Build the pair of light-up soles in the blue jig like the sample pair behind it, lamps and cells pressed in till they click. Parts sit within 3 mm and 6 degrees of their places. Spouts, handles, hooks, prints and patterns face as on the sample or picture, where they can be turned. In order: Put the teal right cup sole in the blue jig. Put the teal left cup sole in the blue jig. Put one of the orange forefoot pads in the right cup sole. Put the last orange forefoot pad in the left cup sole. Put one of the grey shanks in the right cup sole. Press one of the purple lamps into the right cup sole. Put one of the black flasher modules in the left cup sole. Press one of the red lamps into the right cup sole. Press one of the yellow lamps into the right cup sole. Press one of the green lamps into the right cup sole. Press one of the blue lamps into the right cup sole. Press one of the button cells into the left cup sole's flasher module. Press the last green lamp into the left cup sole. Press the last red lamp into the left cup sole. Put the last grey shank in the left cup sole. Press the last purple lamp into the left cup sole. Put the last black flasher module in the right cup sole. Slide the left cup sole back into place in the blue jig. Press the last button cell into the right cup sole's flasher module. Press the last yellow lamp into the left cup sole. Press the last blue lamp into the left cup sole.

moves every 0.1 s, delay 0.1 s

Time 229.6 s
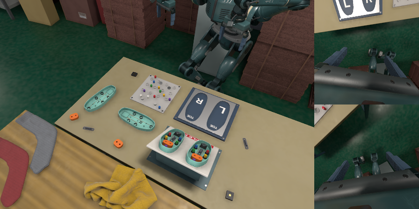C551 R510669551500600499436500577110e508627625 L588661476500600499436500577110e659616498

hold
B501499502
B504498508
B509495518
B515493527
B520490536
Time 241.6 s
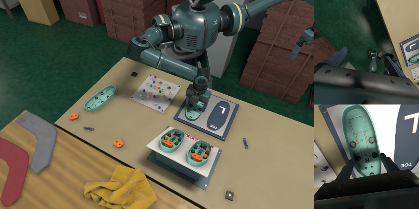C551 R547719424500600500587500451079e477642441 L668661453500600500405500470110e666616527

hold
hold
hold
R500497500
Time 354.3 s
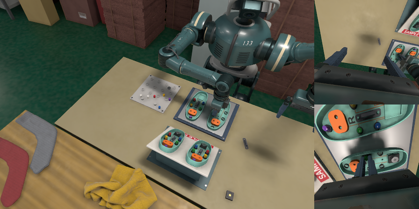C551 R569717412500600500549500587010e510665458 L621661358500600500414500551110e675616409

R500503500
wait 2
R499503500
R498503501
R498503500
R500501498
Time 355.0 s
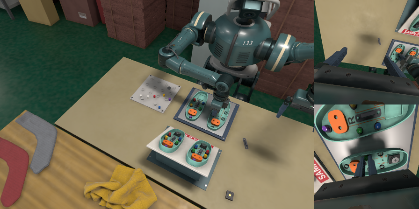C551 R568718412500600500549500587010e510666458 L621661358500600500414500551110e675616409

R501500498
R502500499
R501500500
R500500501
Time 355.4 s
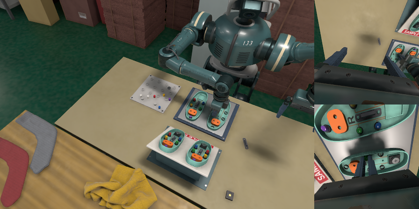C551 R569718412500600501549499587010e510666458 L621661358500600500414500551110e675616409

hold
R499500500
hold
hold
hold
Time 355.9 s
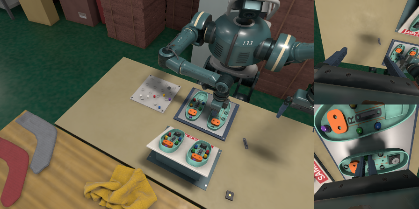C551 R569718412500600500549500587010e510666458 L621661358500600500414500551110e675616409

R500507500
R500513500
R500514500
hold
hold
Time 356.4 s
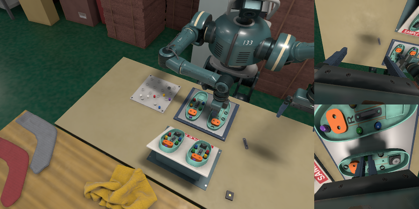C551 R569719412500600500549500587010e510666458 L621661358500600500414500551110e675616409

hold
R500506500
R500500500500501500510
R500499500500501500505
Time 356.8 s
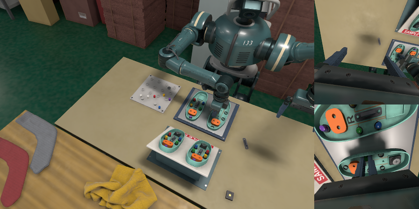C551 R569719412500600500549500587010e510666458 L621661358500600500414500551110e675616409

hold
hold
R500498500
R500492500500499500500
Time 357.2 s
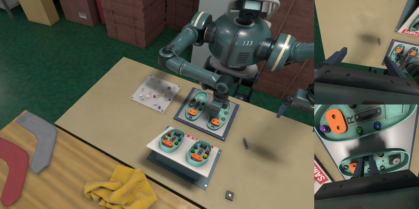C551 R569719412500600500550500587015e510666458 L621661358500600500414500551110e675616409

R498485501
R488475505
R475470511500500500505
R458475518
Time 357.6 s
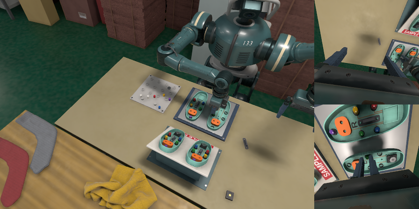C551 R566711413500600500549500587015e508663459 L621661358500600500414500551110e675616409

R447486523
R441495526
R441499527
R440500527
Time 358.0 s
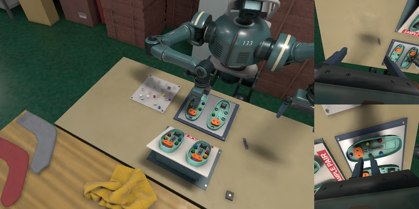C551 R544706423500600499549501587020e493661473 L621661358500600500414500551110e675616409

R440500526
R440500526
R441501526
R441502526
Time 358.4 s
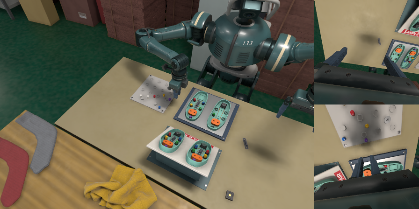C551 R519706434500600499549500587020e481662494 L621661358500600500414500551110e675616409

R443504525
R449508522
R460511518
R475514511
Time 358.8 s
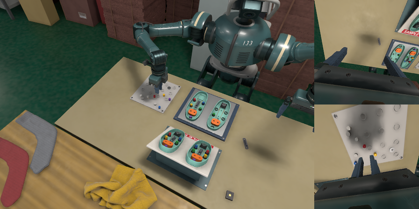C551 R497708444500600500549500587020e476665513 L621661358500600500414500551110e675616409

R489515505
R497511501e499500502
R500505500
R500501500
